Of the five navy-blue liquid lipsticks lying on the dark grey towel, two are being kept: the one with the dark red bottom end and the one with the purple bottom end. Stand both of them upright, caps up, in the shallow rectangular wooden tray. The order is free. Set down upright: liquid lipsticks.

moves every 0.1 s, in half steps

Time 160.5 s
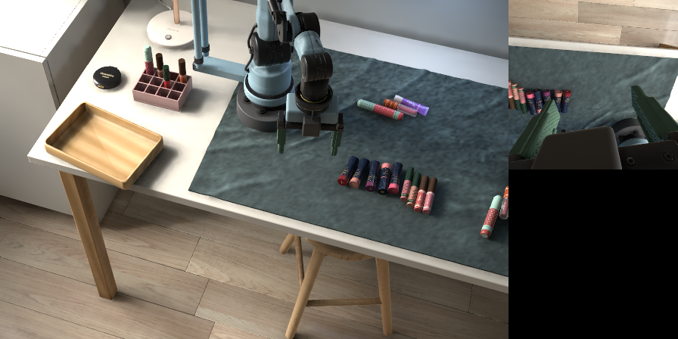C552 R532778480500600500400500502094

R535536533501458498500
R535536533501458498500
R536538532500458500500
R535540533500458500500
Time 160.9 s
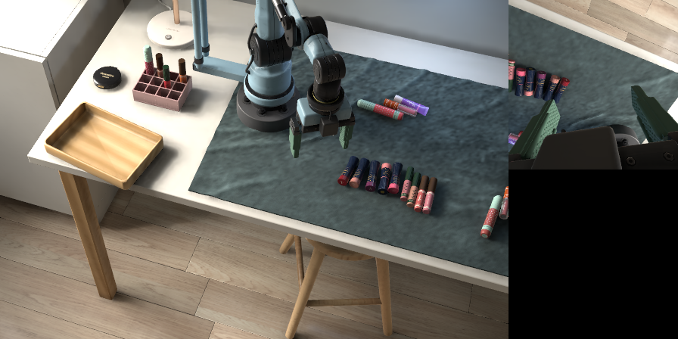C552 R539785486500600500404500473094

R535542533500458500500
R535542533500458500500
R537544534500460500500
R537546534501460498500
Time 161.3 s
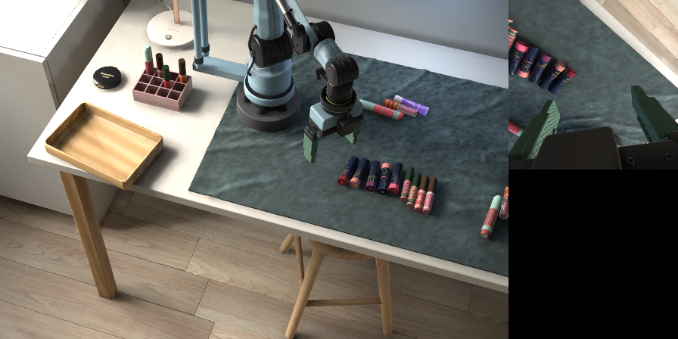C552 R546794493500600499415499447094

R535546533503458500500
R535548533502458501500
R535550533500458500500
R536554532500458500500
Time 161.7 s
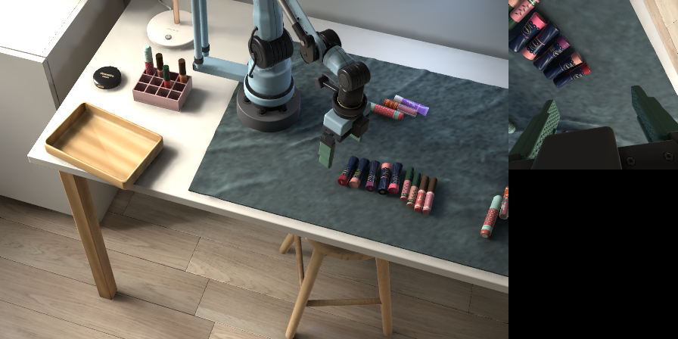C552 R553804499499600500433499425094

R535554530501462498500
R532554528501464498500
R524544522501472498500
R515532513500482500500
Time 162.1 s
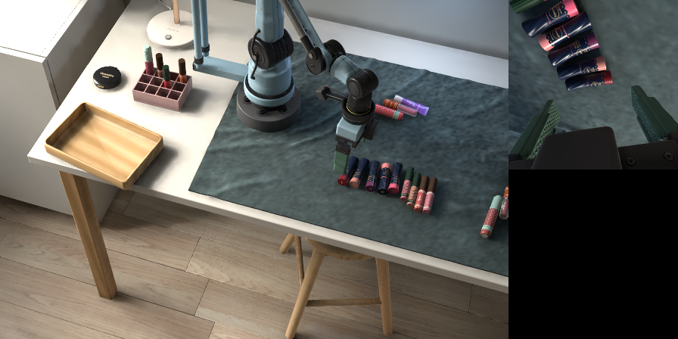C552 R559814505500600500454500411094

R507518508500492500500
R502508504
hold
hold
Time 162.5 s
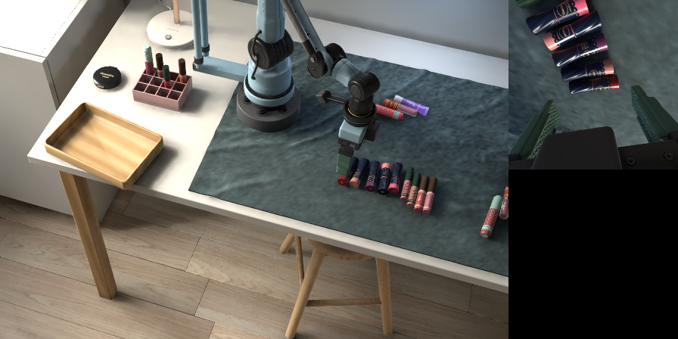C552 R560816506500600500457500410094

R497512500
R494526501500504500500
R493542502
R493552502500506500500
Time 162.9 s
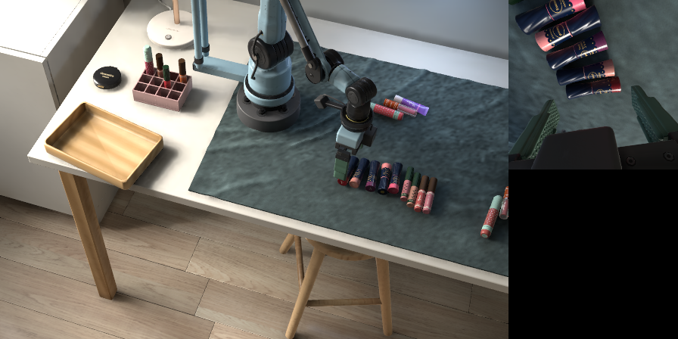C552 R559822506500600500455500411094

R494550501
R497540500
R499526502
R499516502
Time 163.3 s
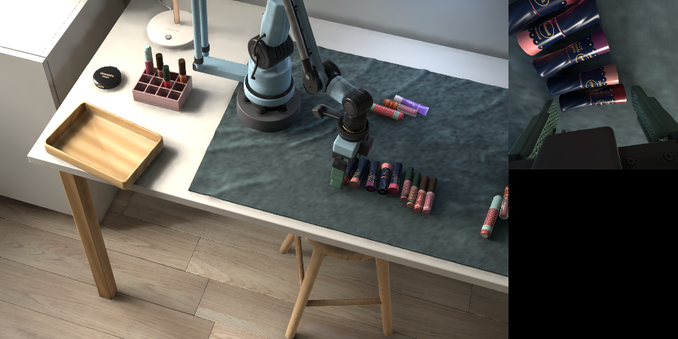C552 R558830506500600500454500411094

R500508500
hold
hold
R500500500500500500497
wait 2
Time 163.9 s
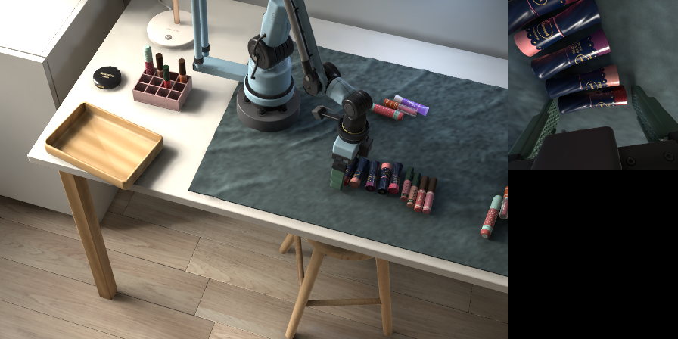C552 R559830506500600500454500411094

hold
R500500500500500500497
hold
R500500500500500500497
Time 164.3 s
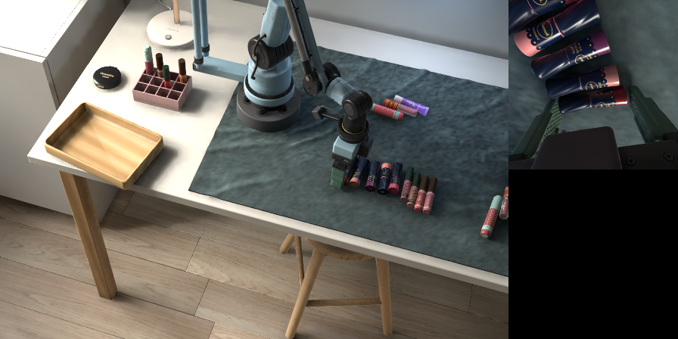C552 R559830506500600500454500411085

hold
R500500500500500500497
hold
R500500500500500500497
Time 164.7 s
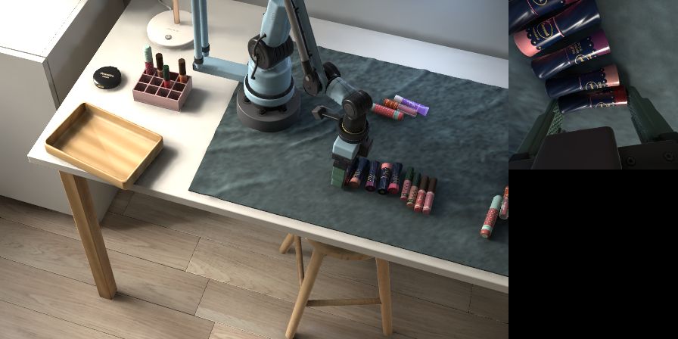C552 R559830506500600500454500411079

hold
R500500500500500500497
hold
R500500500500500500497
hold
R500500500500500500497
hold
R500500500500500500497
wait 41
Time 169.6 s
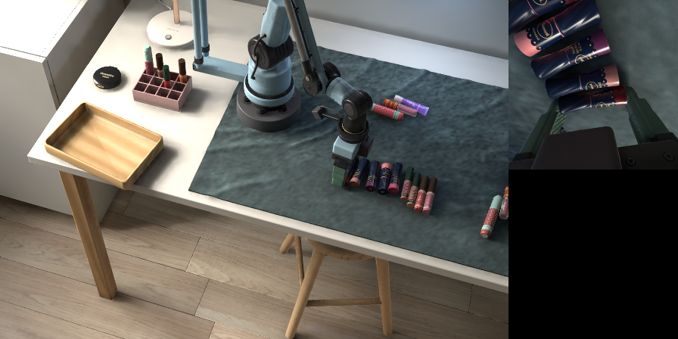C552 R559830506500600500454500411076

R500488500
R498476499
R488460493500504500500
R473454483500512500500
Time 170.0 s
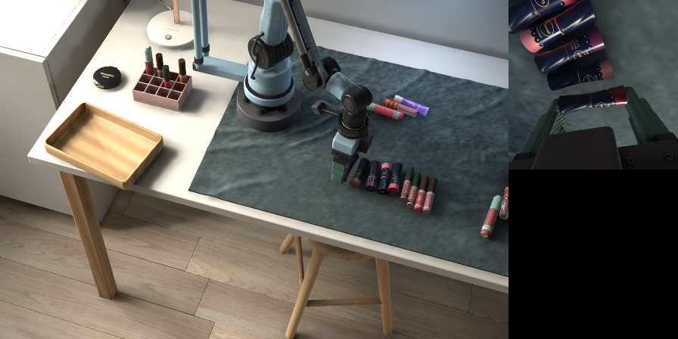C552 R557825505500600500452500412076

R446464466500524500500
R424486452500532500500
R410512444500538500500
R411530445500536500500
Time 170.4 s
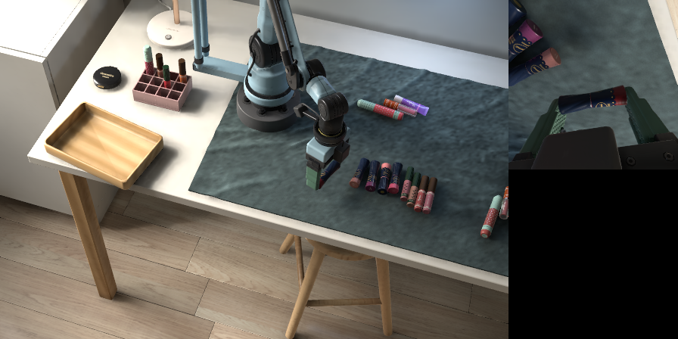C552 R542823496501600500434501425076

R427540454499530502500
R449538468499520502500
R475530484499512502500
R489518495499504502518
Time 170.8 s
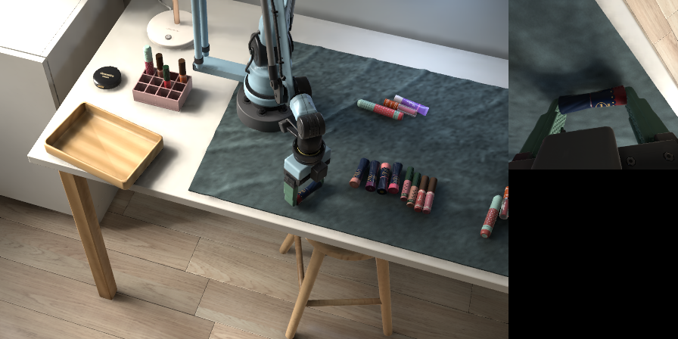C552 R534830491501600500425500433076

hold
hold
hold
hold
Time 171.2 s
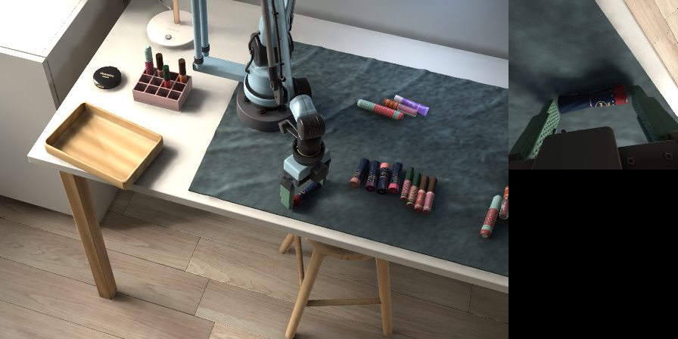C552 R533830491500600500426500433094

hold
hold
hold
R501500498500524500500
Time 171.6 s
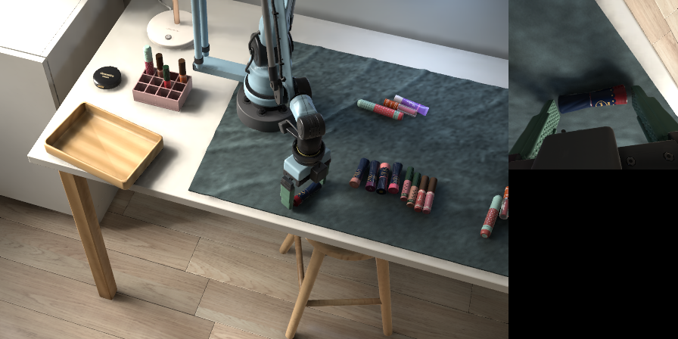C552 R533830491500600500423500436094

R501500498500552500500
R500500500500582500500
R500500500500598500500
R500500500500610500500
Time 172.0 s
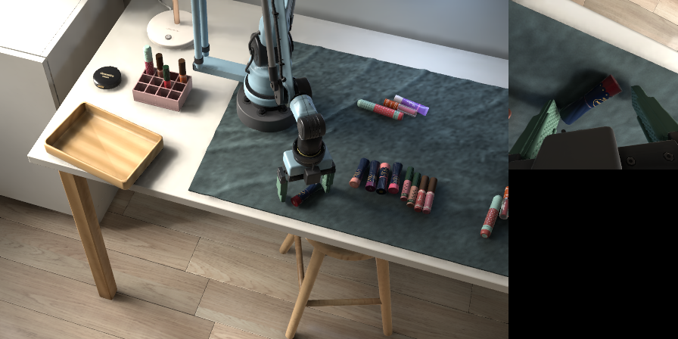C552 R534830491500600500401500484094

R500500500500614500500
R500500500497610500500
R500500500493606502496
R498500499492590504500
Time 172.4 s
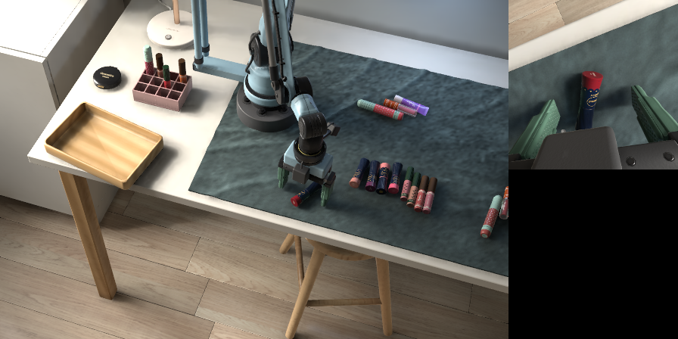C552 R534830491498600498416499555094

R498500499491572506500
R501498498489542509500
R504496501484518515496
R507496500480504520500
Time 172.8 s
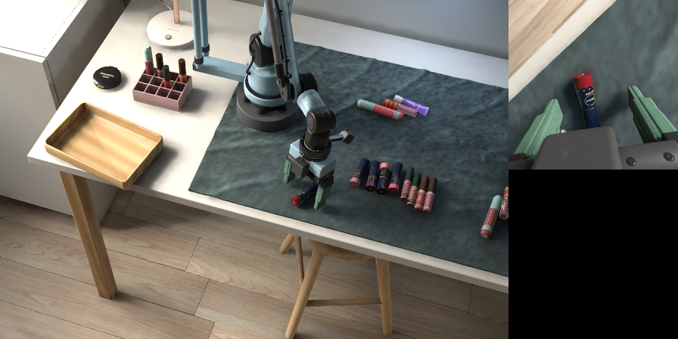C552 R534830490489599490433500574086

R507498500478500524496
R508498499478498524500
R507500500478498524496
R507500500481500523500
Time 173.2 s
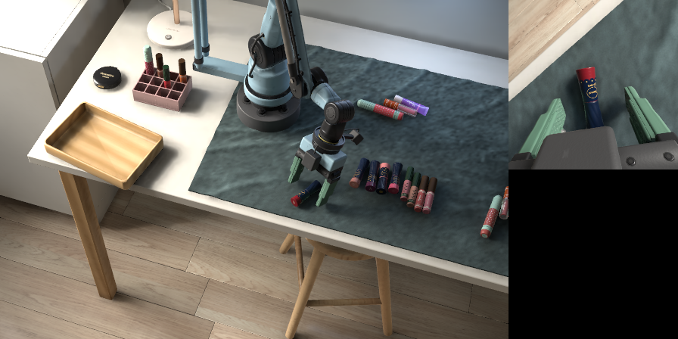C552 R535830490473593475433500574078

R507502500483500520496
R504502501489500512500
R500500500494500505496
hold
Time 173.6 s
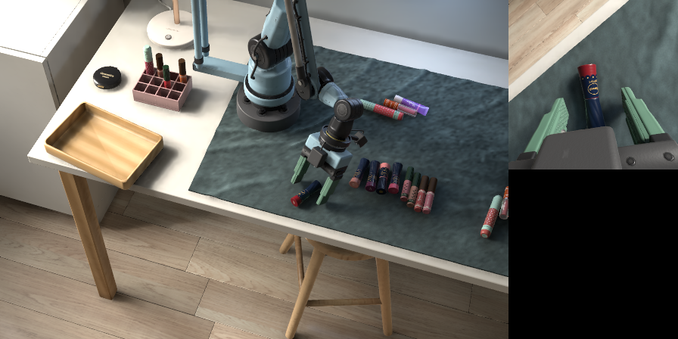C552 R536830490466589469433501574070

R500500500500500500496
hold
R500500500503500500496
hold
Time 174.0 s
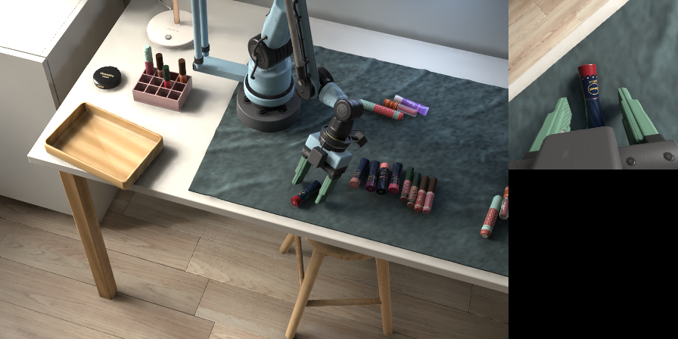C552 R536830490466589470433500574062

R500500500500500500496
hold
R500500500500500500496
hold
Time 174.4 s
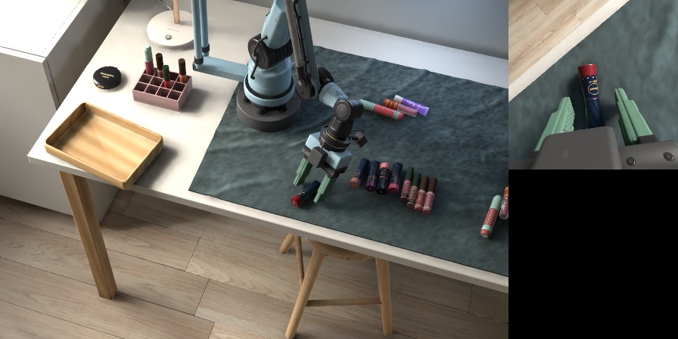C552 R536830490466589470433500574054

R500500500500500500496
hold
R500500500500500500496
hold
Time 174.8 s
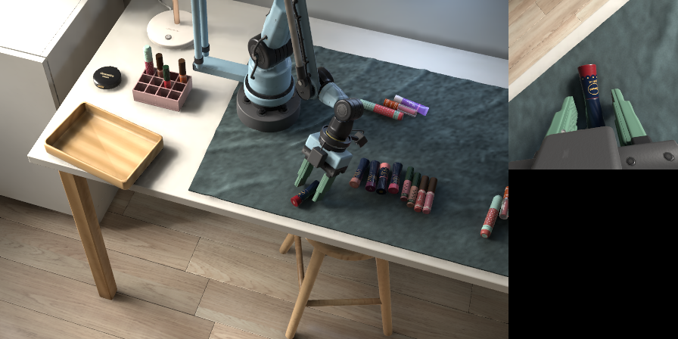C552 R536830490466589469433500574046

R500500500500500500496
hold
R500500500500500500496
hold
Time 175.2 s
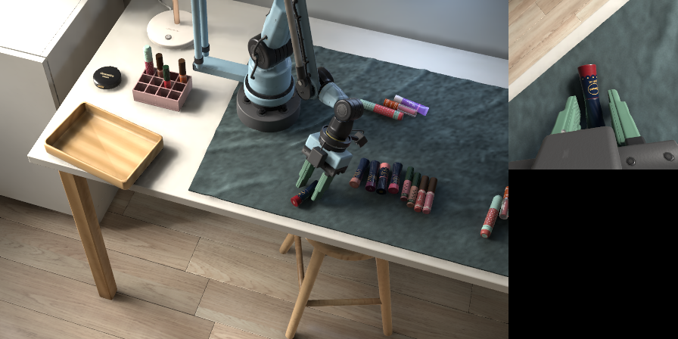C552 R536830490466589469433500574038

R500500500500500500496
hold
R500500500500500500496
hold
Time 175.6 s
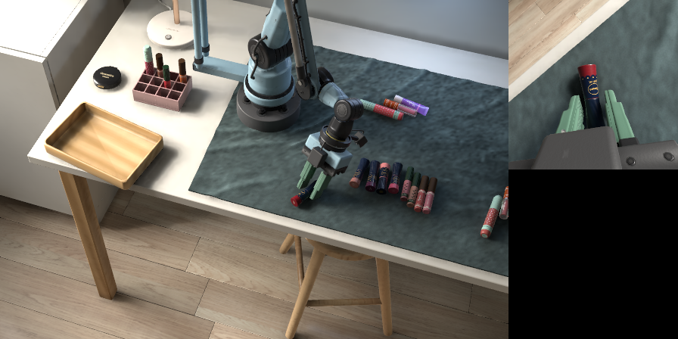C552 R536830490466589469433500574030

R500500500500500500496
hold
R500500500500500500496
hold
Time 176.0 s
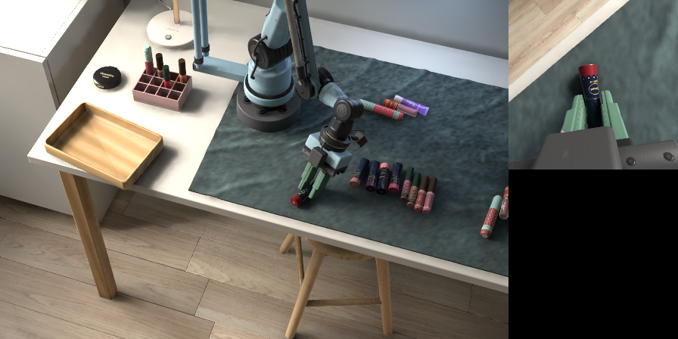C552 R536830490466589469433500574022

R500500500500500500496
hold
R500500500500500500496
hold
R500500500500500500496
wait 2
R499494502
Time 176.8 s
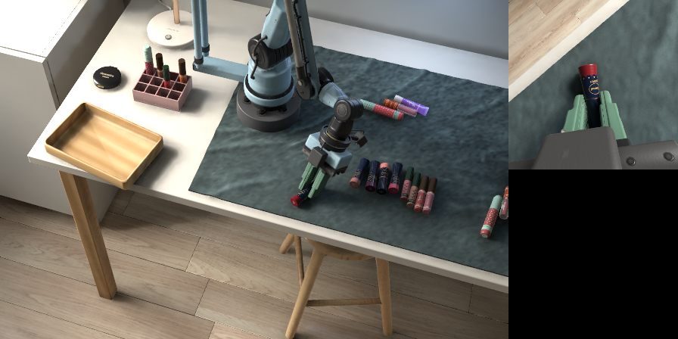C552 R536830490466589469433500574020

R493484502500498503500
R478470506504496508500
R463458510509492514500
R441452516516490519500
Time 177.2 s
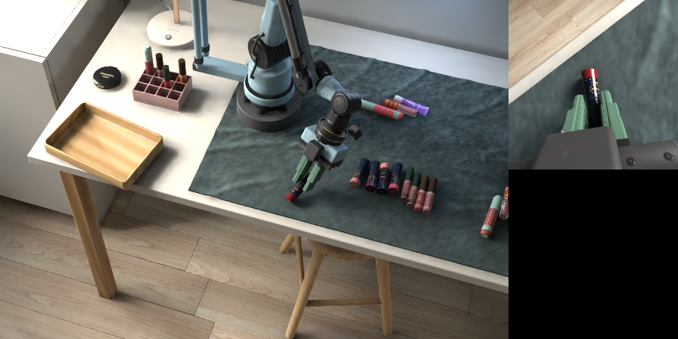C552 R531823492462588472430493571021

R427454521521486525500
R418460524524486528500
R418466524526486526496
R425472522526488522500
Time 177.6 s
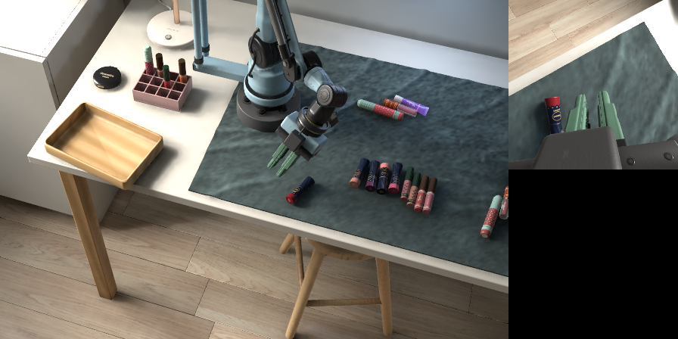C552 R515816497450585482427470561016

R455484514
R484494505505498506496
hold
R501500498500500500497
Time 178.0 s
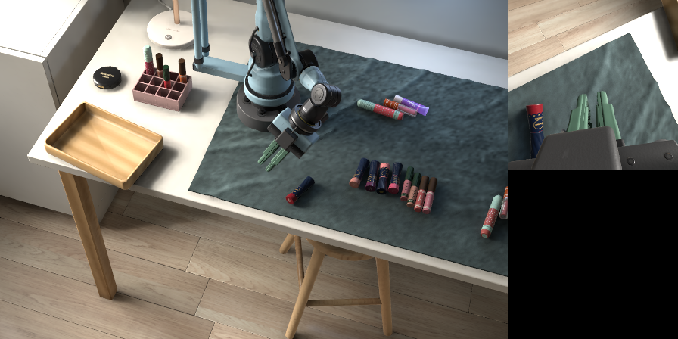C552 R511814498446583485427464558008

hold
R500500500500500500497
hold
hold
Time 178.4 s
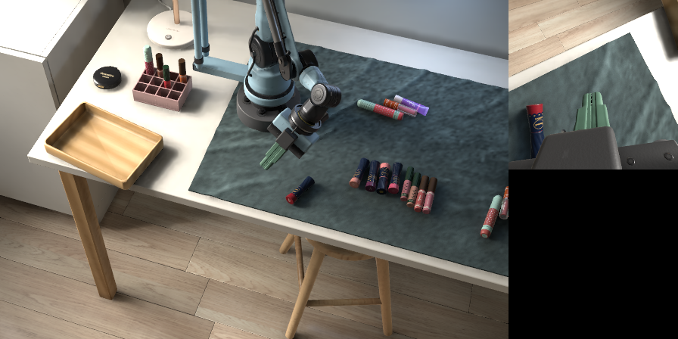C552 R511814498447583485427464558000

R508498499497500498536
R518496499495502494500
R537494497489504487500
R552494493483506483500
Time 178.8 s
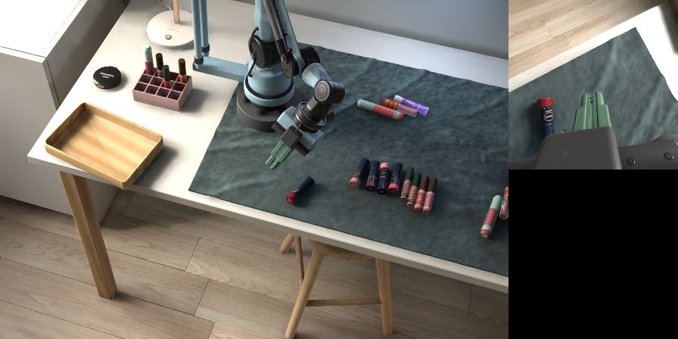C552 R516813497451585482427471561009

R569498491476508478500
R574502490476508475500
R571508490478508476500
R560512492481508479500
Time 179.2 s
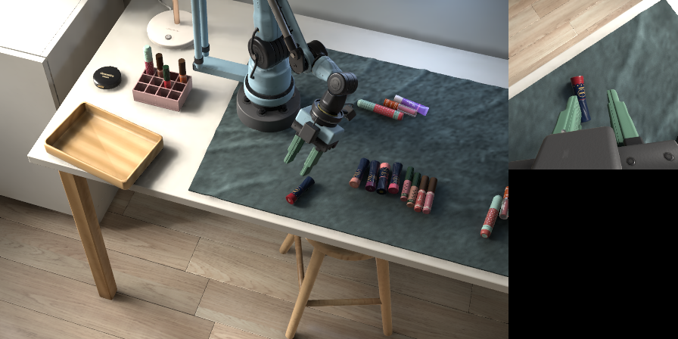C552 R530814495463588471427492568036

R544512495486506485500
R527510497491502491500
hold
R503502500498500499500
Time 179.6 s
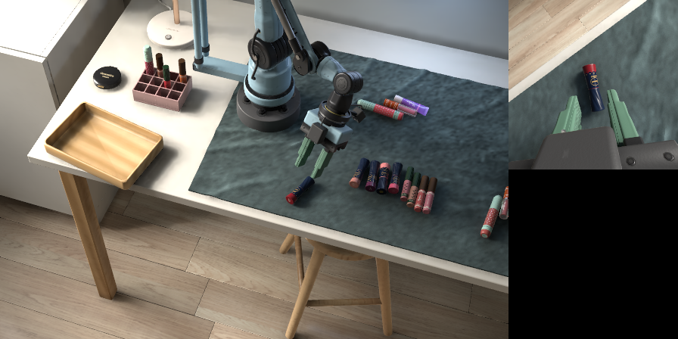C552 R535816495467588466428500570036

R500500500
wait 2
R498508496
R493518492500498500500
R487532488500496500500
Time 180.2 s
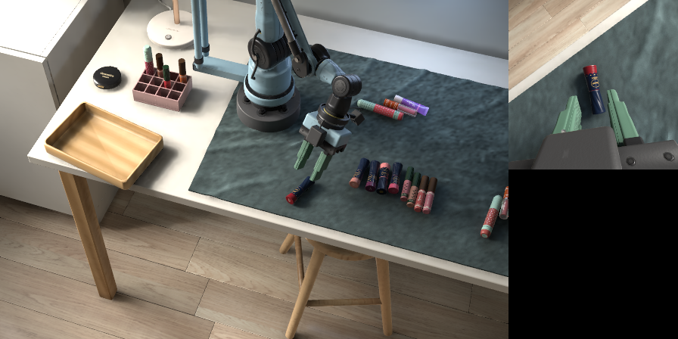C552 R534818494467588466428500569036

R485540487500494500500
R488542489
R493540492
R497534498500498500500
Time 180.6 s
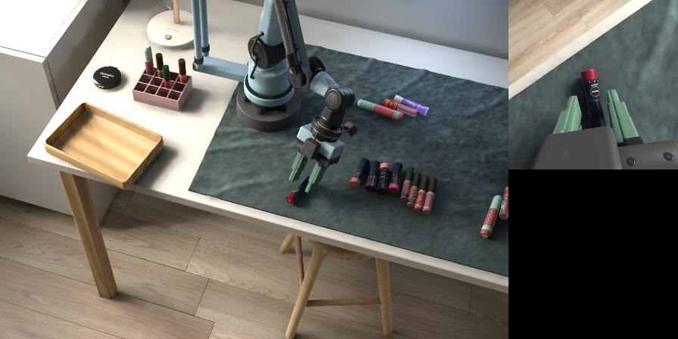C552 R532826492468588465426500568036

R500528500
R500520500
R500514500
hold
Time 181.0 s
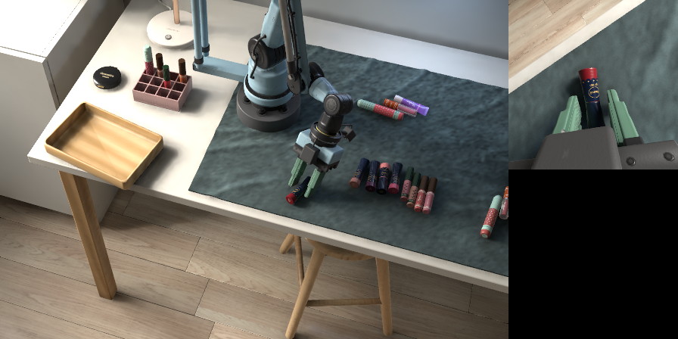C552 R532830492468588465426500567036

hold
hold
R500500500500500500496
hold
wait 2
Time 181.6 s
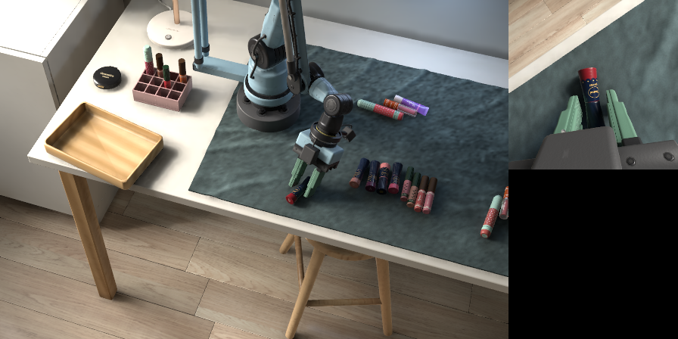C552 R532830492468588465426500567032

R500500500500500500496
R500500500500500500496
R500500500500500500496
R500500500500500500496
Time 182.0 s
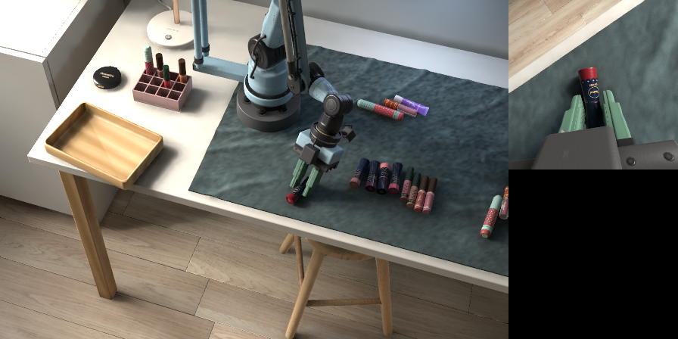C552 R532830492468588465426500567024

R500500500500500500496
R500500500500500500496
R500500500500500500496
R500500500500500500496
hold
R500500500500500500496
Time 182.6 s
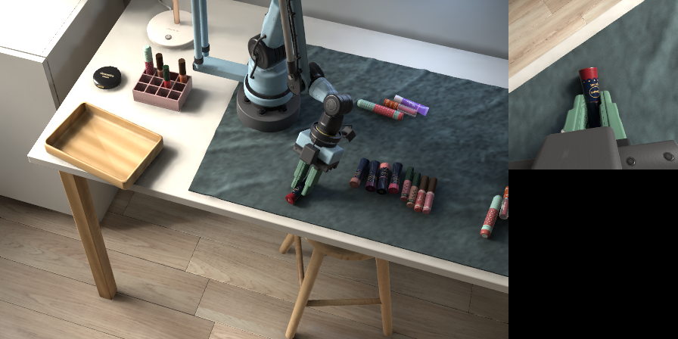C552 R532830492468588465426500567019

hold
R500500500500500500505
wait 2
R500494500
R499484502
R492468504506498499500
R481456506510496500500
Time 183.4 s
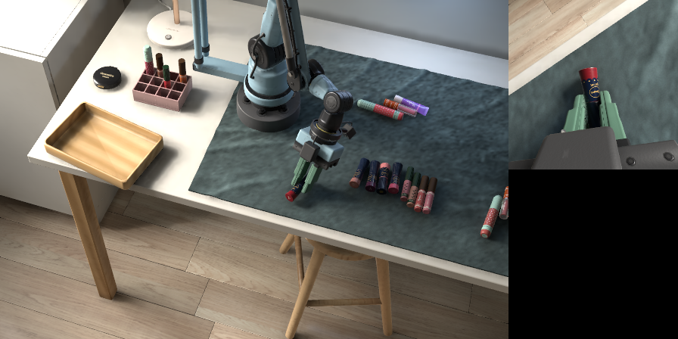C552 R531827492469589466425499567019

R463450513516490499500
R446450520523484499500
R431458527528480498500
R424466529531480498500
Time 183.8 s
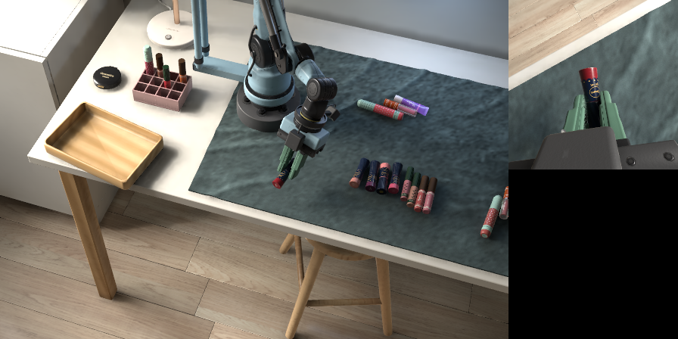C552 R522817496473593477419491558019

R422472529533480499500
R420474531536478499500
R420478531536478499500
R419480530534478500500
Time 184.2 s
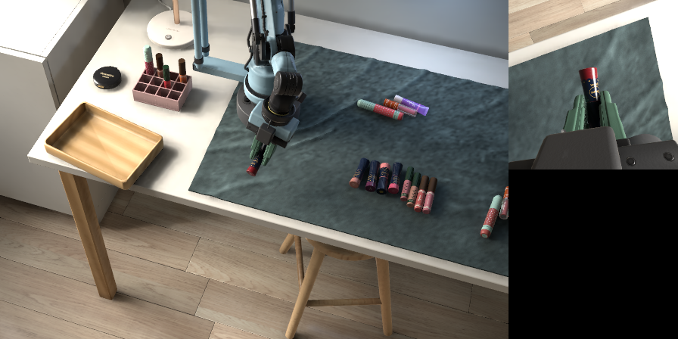C552 R506812502477597495412481543019

R419482530536478502500
R418484532536476502500
R419486530537478500500
R419488530536478499500
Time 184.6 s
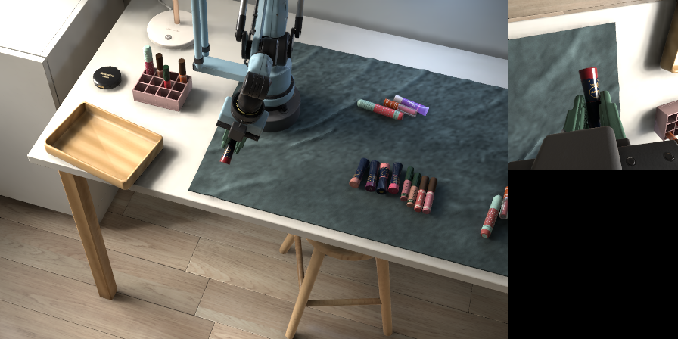C552 R488808509477596517406474521019

R417488529536478499500
R417488529534478500500
R416490530536478502500
R417492529536476502500
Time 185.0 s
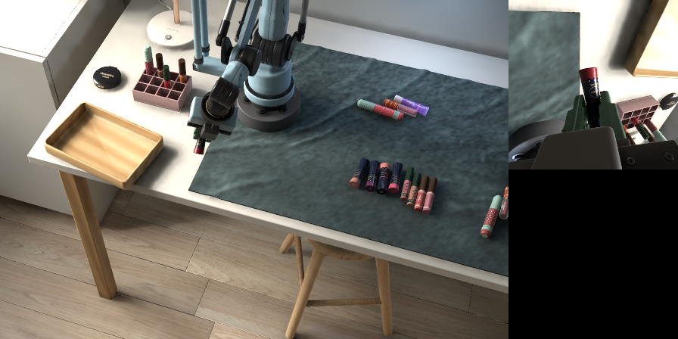C552 R474806514475591533404472503019

R417494529537476500500
R417494529537478500500
R416496528537478500500
R417498526534478500500
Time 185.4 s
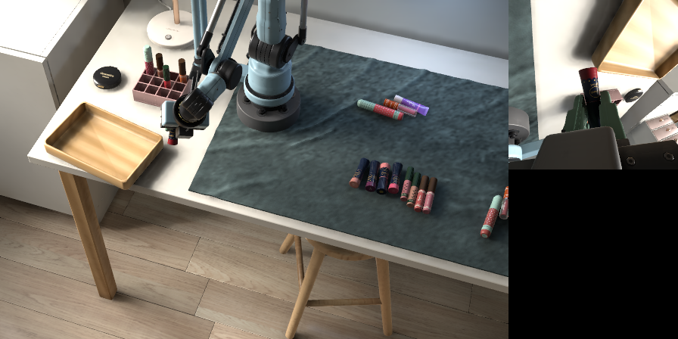C552 R458805520470581550405475482019

R415498525534476500500
R414500526534476500500
R414504526537476500500
R415506525537478500500
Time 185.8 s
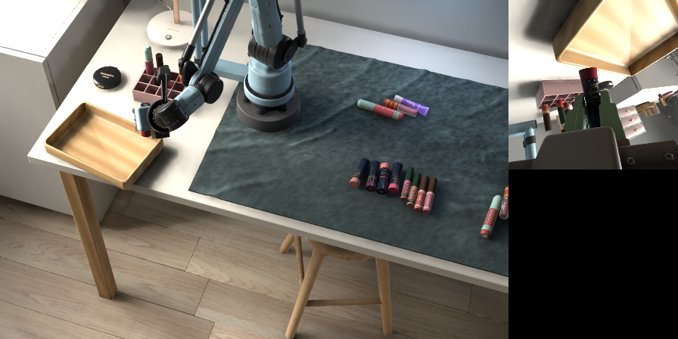C552 R442805525462569562409483463019

R415510525537478500500
R416516523534478500500
R423524521532478501500
R434528516527480500500
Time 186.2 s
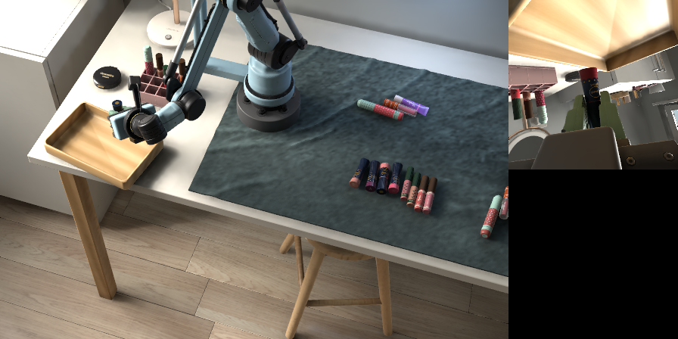C552 R425808530453554570415494447019

R453526510520486500500
R471520506512492501500
R488512503
R497506500502498501500
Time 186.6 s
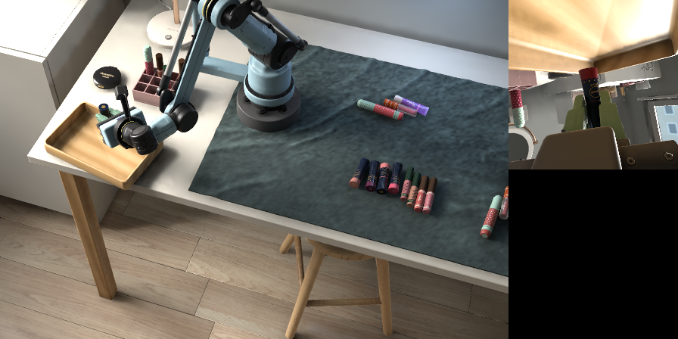C552 R419812532448547572419500442019

hold
hold
hold
R498508499
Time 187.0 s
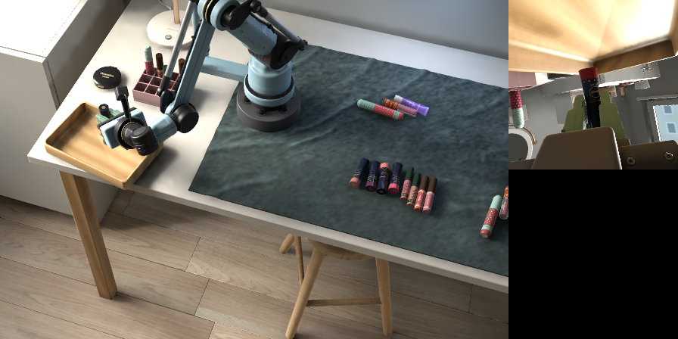C552 R419812532448546572419500441019

R498516499
R497528498
R496536499
R496536499
